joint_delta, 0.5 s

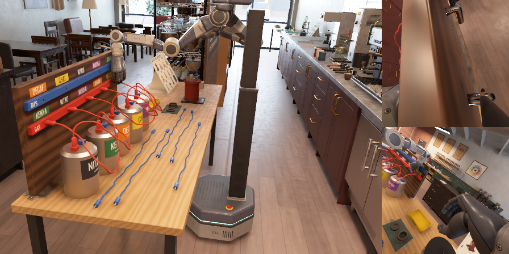R joints -24 -49 69 128 102 -66 -59, 291 -276 396, 37 30 -88, 78 41 47, 27, tips 15 26 124, 21 67 125, 4 68 126, -13 68 122, -27 70 110. L joints 3 58 8 36 -21 -97 101, 627 293 280, 15 -36 -92, 33 -86 39, 9, tips 9 -36 123, 22 -57 125, 4 -64 127, -12 -59 121, -27 -54 110. Torso joints 826. Base. Camera -45 1987 734, 13 -92 -37, -99 -15 4

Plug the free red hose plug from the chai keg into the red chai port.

R501500500500501499499499t500500500i500501501m500500500r500500500l499500500 L498493500511501500501507t500504500i500496500m500495500r500495500l500495500 B500500500
